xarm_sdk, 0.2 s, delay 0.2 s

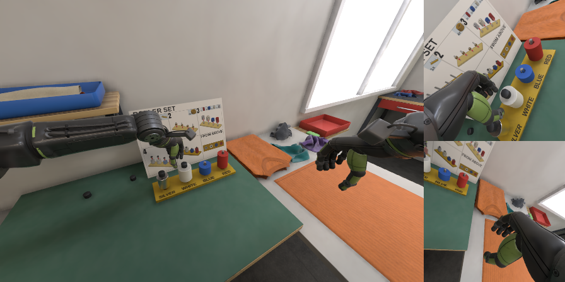R 379 -300 231, -1 0 -100, 100 9 -1, 49, tips 14 15 124, 21 79 125, 4 79 125, -13 80 122, -28 81 110. L 553 133 135, 1 0 -100, -99 12 -1, 38, tips 15 -20 124, 21 -73 125, 4 -73 125, -13 -74 122, -28 -76 109. Base. Head 0 32. Camera 111 -1 495, 85 0 -52, 0 -100 0
right.set_servo_cartesian([378.9, -299.5, 230.7, -179.5, -0.2, 94.9])
right.set_gripper_position(437)
right.move_thumb(14.5, 14.7, 124.2)
right.move_index(21.4, 79.1, 125.3)
right.move_middle(3.6, 79.0, 125.2)
right.move_ring(-12.8, 79.7, 121.7)
right.move_little(-27.8, 81.3, 109.7)
left.set_servo_cartesian([552.9, 132.7, 135.3, -179.6, 0.0, -96.9])
left.set_gripper_position(333)
left.move_thumb(15.1, -20.3, 124.2)
left.move_index(20.7, -72.9, 125.4)
left.move_middle(3.9, -73.1, 125.2)
left.move_ring(-12.9, -73.9, 121.7)
left.move_little(-28.1, -75.7, 109.2)
base.move(0.0, 0.0, 0.0)
head.move(0.1, 31.5)

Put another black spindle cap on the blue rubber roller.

right.set_servo_cartesian([378.5, -299.2, 231.0, -179.5, -0.1, 94.9])
right.set_gripper_position(439)
right.move_thumb(14.5, 14.5, 124.3)
right.move_index(21.3, 78.9, 125.3)
right.move_middle(3.6, 78.6, 125.2)
right.move_ring(-12.7, 79.5, 121.8)
right.move_little(-27.7, 81.1, 109.7)
left.set_servo_cartesian([518.8, 216.2, 128.9, -179.7, 0.0, -89.4])
left.set_gripper_position(336)
left.move_thumb(15.3, -20.7, 124.2)
left.move_index(20.7, -72.5, 125.3)
left.move_middle(4.0, -72.6, 125.2)
left.move_ring(-12.9, -73.5, 121.6)
left.move_little(-28.0, -75.5, 109.2)
base.move(-0.1, 0.2, 0.0)
head.move(0.3, 31.6)
